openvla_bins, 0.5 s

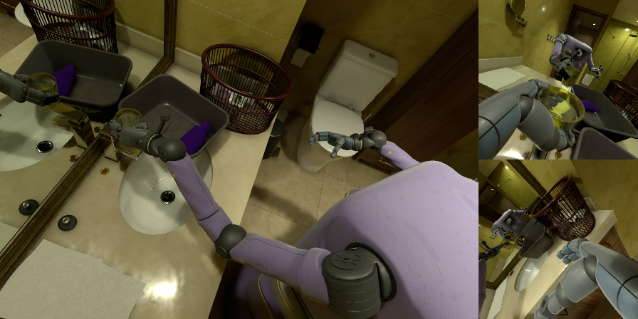R 303 -42 1027, -79 52 -32, -59 -52 61, 83, tips 17 -11 104, 26 92 107, 7 92 107. L -328 -108 843, -35 -47 81, 93 -11 34, 49, tips 16 -8 105, 26 -73 106, 7 -73 106. Camera 937, 23 -52 -82

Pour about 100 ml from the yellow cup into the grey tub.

128 128 128 128 128 128 255 128 128 128 128 128 128 128 128 128 136 125 131 128 128 128 105 128 128 128 128 128 128 128 128 128
